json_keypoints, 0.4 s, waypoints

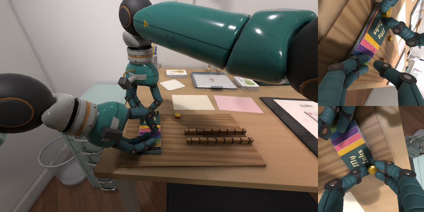R 522 36 45, 0 0 -100, 39 92 0, 13, tips 0 -15 145, 12 15 147, -12 15 146. L 424 16 43, 39 -66 -65, 42 -50 76, 8, tips 0 13 145, 12 -12 147, -12 -12 147. Base. Head -1 35. Camera 195 -2 285, 82 -1 -57, -2 -100 0
{"right": {"points": [521.5, 36.3, 165.3, 515.2, 20.8, 45.3, 528.1, 51.2, 45.3], "thumb": [0.0, -15.3, 145.4], "index": [11.5, 14.7, 147.1], "middle": [-11.5, 14.9, 146.2]}, "left": {"points": [377.9, 95.5, 120.4, 430.1, 9.4, 53.6, 418.3, 23.3, 32.3], "thumb": [0.0, 13.3, 145.2], "index": [11.5, -11.7, 146.7], "middle": [-11.5, -12.0, 146.7]}, "base": [0.0, 0.0, 0.000], "head": [-0.017, 0.609]}

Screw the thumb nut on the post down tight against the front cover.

{"right": {"points": [522.8, 35.8, 164.8, 516.6, 16.1, 44.9, 529.4, 54.7, 44.8], "thumb": [0.0, -18.5, 145.4], "index": [11.5, 19.7, 147.1], "middle": [-11.5, 17.7, 146.3]}, "left": {"points": [378.4, 95.8, 118.0, 430.6, 8.7, 52.3, 417.8, 23.7, 29.2], "thumb": [0.0, 13.4, 145.0], "index": [11.5, -17.9, 147.9], "middle": [-11.5, -12.6, 146.3]}, "base": [-0.6, -0.4, 0.000]}
